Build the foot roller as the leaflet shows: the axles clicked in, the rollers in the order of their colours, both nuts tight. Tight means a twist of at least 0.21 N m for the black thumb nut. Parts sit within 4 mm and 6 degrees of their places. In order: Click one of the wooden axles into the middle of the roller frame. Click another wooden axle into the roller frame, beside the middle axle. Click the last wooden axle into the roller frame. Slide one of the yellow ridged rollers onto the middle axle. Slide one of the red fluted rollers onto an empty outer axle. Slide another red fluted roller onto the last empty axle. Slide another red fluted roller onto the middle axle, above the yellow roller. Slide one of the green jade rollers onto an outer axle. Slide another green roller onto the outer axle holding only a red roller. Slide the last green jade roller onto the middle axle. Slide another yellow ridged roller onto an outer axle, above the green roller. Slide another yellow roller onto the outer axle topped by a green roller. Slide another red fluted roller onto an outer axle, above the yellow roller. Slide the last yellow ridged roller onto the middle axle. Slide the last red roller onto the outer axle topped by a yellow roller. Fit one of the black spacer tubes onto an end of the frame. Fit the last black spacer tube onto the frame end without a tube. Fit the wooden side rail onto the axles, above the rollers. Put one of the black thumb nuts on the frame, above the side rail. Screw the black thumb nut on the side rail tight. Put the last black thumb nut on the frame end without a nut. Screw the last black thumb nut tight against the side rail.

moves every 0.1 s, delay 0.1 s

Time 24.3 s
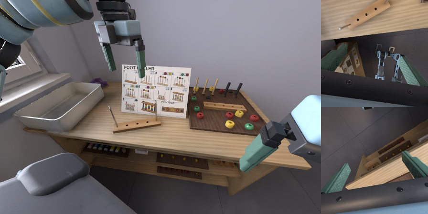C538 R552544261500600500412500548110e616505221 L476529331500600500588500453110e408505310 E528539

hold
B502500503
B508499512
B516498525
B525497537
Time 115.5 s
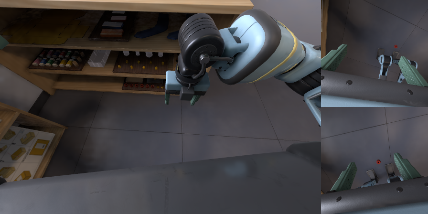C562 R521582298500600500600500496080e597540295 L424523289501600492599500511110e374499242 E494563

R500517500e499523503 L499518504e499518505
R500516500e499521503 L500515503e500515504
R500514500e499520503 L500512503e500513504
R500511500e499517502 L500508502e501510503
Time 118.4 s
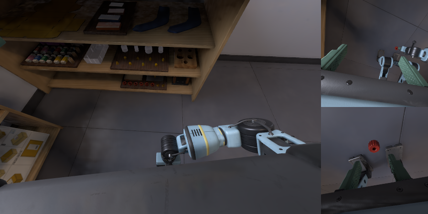C562 R513666239501591458600500502058e585591269 L424522288501600492599500511110e374500243 E494563

R499517485501500500500
R500508493
hold
hold
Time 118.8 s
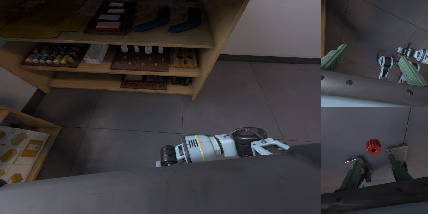C562 R513675231501591458600500502058e583595264 L424522288501600492599500511110e374500243 E494563

hold
hold
hold
R499500501
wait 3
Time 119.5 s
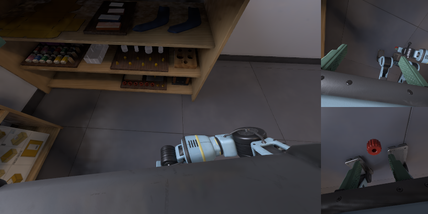C562 R513675232501591458600500502058e583595264 L424522288501600492599500511110e374500243 E494563

R501507496
R501515492
R500523491
R499527493
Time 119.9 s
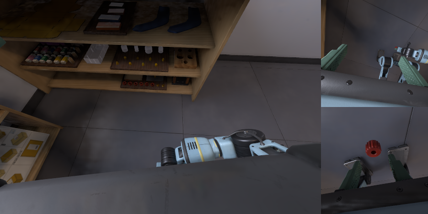C562 R513679230501591458600500502058e583596262 L424522288501600492599500511110e374500243 E494563

R500527494e490507492
R501523496
R500515498
R500508500500500500475
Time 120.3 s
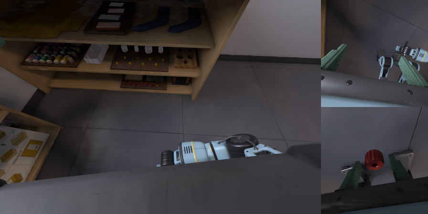C562 R513690227501591458600500502058e579599258 L424522288501600492599500511110e374500243 E494563

R500503500
hold
hold
hold
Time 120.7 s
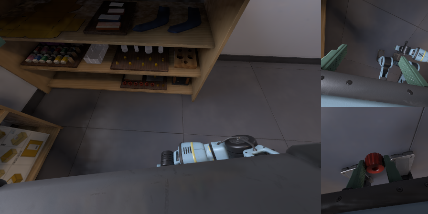C562 R513691227501591458600500502039e578600258 L424522288501600492599500511110e374500243 E494563

hold
R500493503500500500493
R500484508500500500504
R502473521
R504466533500499500500
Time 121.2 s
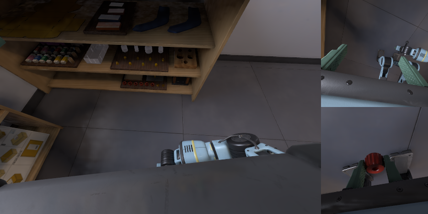C562 R513686229501591458600500502039e579599259 L424522288501600492599500511110e374500243 E494563

R505462542500493500500
R506461546500485500500
R507462546500474500500e490471536
R508462546500466500500
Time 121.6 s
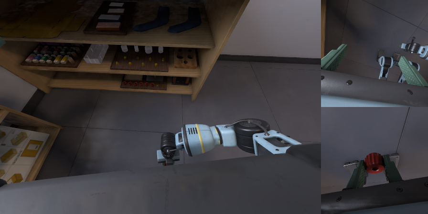C562 R515670248507591459599500517039e583590270 L424522288501600492599500511110e374500243 E494563

R507460545500462499500
R507459543500461499500
R506457541500460500500
R505456541500460500500
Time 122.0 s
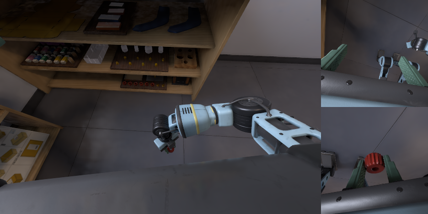C562 R518652268528591470574500568039e576576284 L424522288501600492599500511110e374500243 E494563

R504455538500461499500
R504453537501462499500
R503451535500462500500
R502450534500461500500
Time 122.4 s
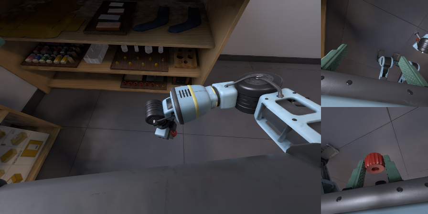C562 R520631284541591491524499597039e571560294 L424522288501600492599500511110e374500243 E494563

R501450532500461500500e500454513
R499448531500461500500e500446511
R499447528500461500500e505440508
R498448526500462500500e509448503
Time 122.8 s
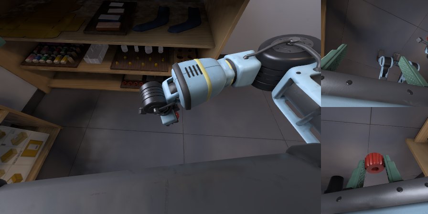C562 R519609298539591515466500594039e571540300 L424522288501600492599500511110e374500243 E494563

R498446525500462500500e517455499
R497445523500462500500e520459496 L500500500
R496445521501461500500e525466493
R494445519501461500500e527474492
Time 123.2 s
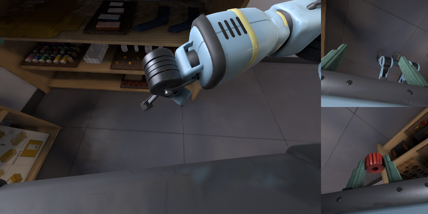C562 R518584309525591534420499560039e578518300 L424522288501600492599500511110e374500243 E494563

R494445517500461499500e528474489 Le499498498
R494446516500462499500
R495450513500466500500e525485489
R495456510501470500500e519497493
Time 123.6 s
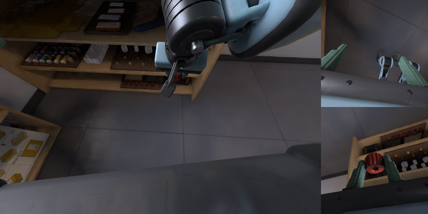C562 R516560316503591542400500507039e590507295 L424522288501600492599500511110e374500242 E494563

R496464507501475500500e515507497
R497472506500481500500
R498485504500490500500
hold
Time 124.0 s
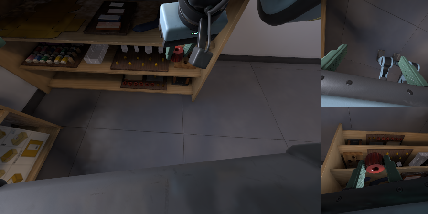C562 R514546319489591541403500474039e597508293 L424522288501600492599500511110e374500242 E494563

hold
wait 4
R500501499
hold
hold
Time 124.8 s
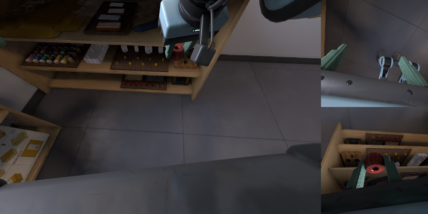C562 R514546319489591541404500473039e597507293 L424522288501600492599500511110e374500242 E494563

hold
R500499500 L500499500
R500496500 L500497500
R500492500e499502501 L500493499e501495500
R500489500e499501501 L500489499e501489499
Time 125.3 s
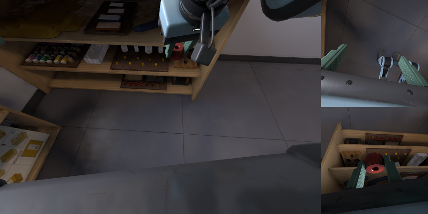C562 R514545319489591541404500473039e597507293 L424522288501600492599500511110e374500242 E494563

R500485500e498495500 L500485500e502484498
R500480499e498489498 L500481500e503481497
R500476499e498487497 L500477499e504481498
R500476500e498486497 L500476499e503481498
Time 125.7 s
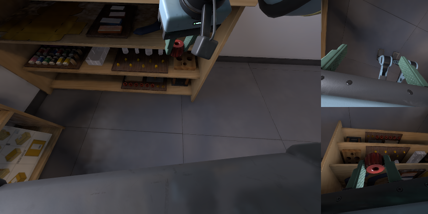C562 R514543320489591541404500473039e596511294 L424520289501600492599500511110e375499243 E494563

R500478500501499500500e499485496 L500478499e503479497
R500479500e500483496 L500479500e503479497
R500481500e499484496 L500481500e502481497
R500481500e499483496 L500481500e502481497
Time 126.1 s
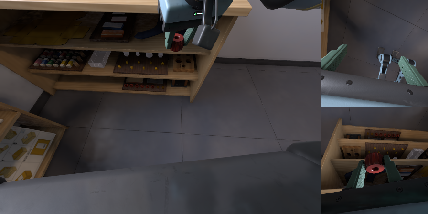C562 R514541322488590541404500472039e595512295 L423518291501600492599500511110e376498244 E494563

R500482500e499483495 L500482499e501481497
R500480500e499481495 L500480499e502480497
R500480500e499481495 L500481500e502480497
R500480499e499481495 L500480500e502480497
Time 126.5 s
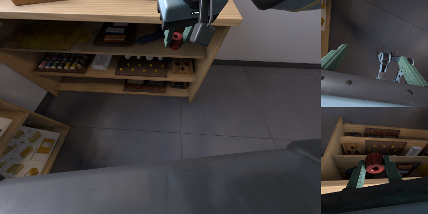C562 R513542325488590541404500473039e594514296 L423519294501600492599500511110e377499247 E494563

R500480500e499481495 L500480500501500500500e502480497
R500482500e499482495 L500482500e502481497
R500483500e499483495 L500483500e502482498
R500481500e499481495 L500482500e502481498
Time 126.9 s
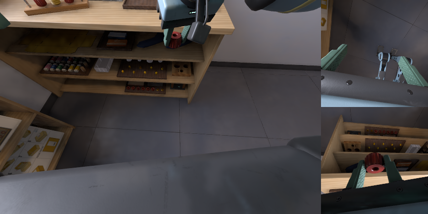C562 R513544329488590541404500472039e594515298 L423520298501600492599500511110e378500249 E494563

R500480500e499480495 L500481500e502480498
R500480500e499479495 L500479500e503479498
R500481500e499481495 L500481501e503480498
R500482500e499482495 L500483500e502481498
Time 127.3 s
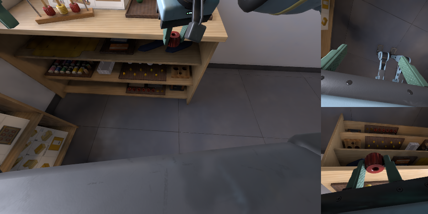C562 R513545332488590541404500472039e593517299 L422521301501600493599500511110e378502251 E494563

R500480501e499480495 L500481500e502480498
R500480500e499479495 L500480500e503478498
R500482500e499481495 L500482500e503480498
R500483501e499483496 L500483501e502482499
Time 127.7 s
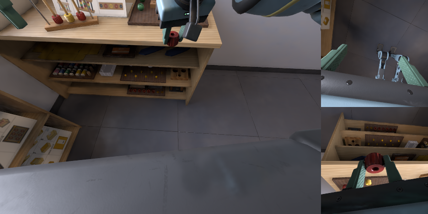C562 R512547336488590541404500472039e592518300 L422524305501600492599500511110e379503254 E494563

R500480501e499481496 L500480501e503480499
R500481500e499480496 L500480500e503479498
R500482500e499482497 L500482500e503481499
R500484500e499484497 L500484501e502483499
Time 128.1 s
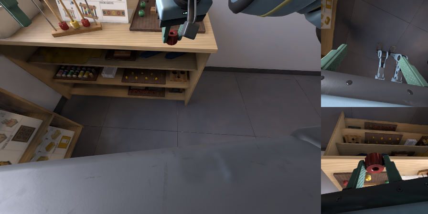C562 R512548339488590541404500472039e592519301 L422524308501600492599500511110e380503256 E494563

R500483500e499483497 L500483501e502481499
R500479500e498480497 L500479500e503479499
R499480500e498481497 L500480500499500500500e503480499
R499481500e498482497 L500481500e503480499
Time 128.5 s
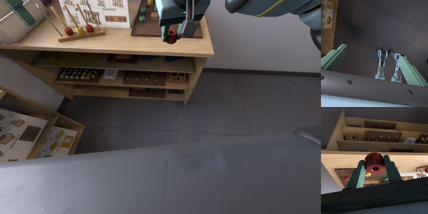C562 R512548341488590541404500473039e591520302 L421525311501600492599500511110e380504258 E494563

R500482501e499483497 L500482501e502480498
R500484501e500484497 L500484500e501481498
R500488500e500487498 L500489500e500484498
R500493500e500492499 L500493501e500490499
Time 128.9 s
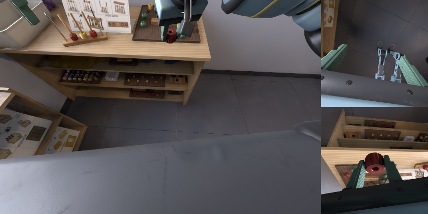C562 R511550344488590541404500472039e590522304 L421526313501600492599500511110e381504260 E494563

hold
hold
hold
hold
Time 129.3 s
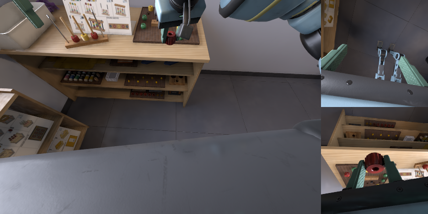C562 R511552344488590541404500472039e590522304 L421528314501600491599500511110e381504260 E494563

hold
R500499500499500500500
B502502500
B507505500
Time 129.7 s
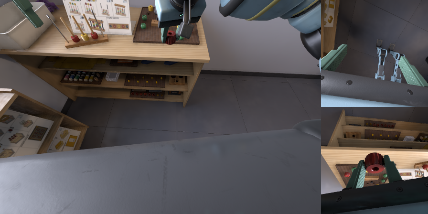C562 R511551344488591540404500472039e590522304 L421527314501600492599500511110e381504260 E494563

B513508500
B520512501
B526517501
B532521501
